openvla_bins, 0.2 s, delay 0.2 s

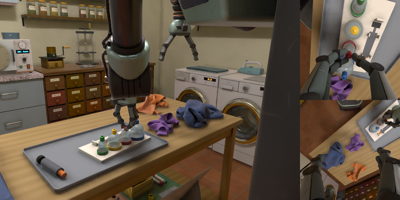R 119 -177 974, -2 96 27, -99 3 -17, 126, tips 0 -75 146, 12 74 147, -12 74 147. L -95 98 911, -2 96 27, -85 -16 50, 7, tips 0 12 145, 12 -14 147, -12 -10 146. Base. Camera 429, 2 -96 -27

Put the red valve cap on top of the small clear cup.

128 128 128 128 128 128 255 128 128 128 128 128 128 128 128 128 128 128 128 128 128 128 7 128 129 128 128 125 129 128 127 127 128 128 128
